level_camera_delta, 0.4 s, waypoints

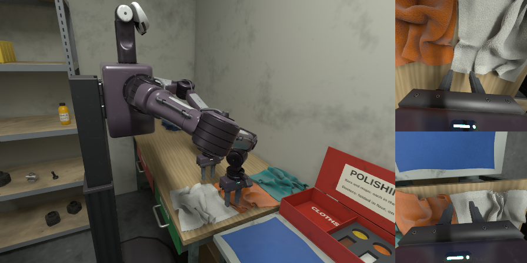R 158 556 692, 0 100 0, -90 0 -44, 38. L 67 556 877, 0 100 0, -89 0 -45, 39. Base. Camera 1441, 1 34 94, 100 -3 0

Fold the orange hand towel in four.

R495543496499500500500 L498543500500500500500 B500500500
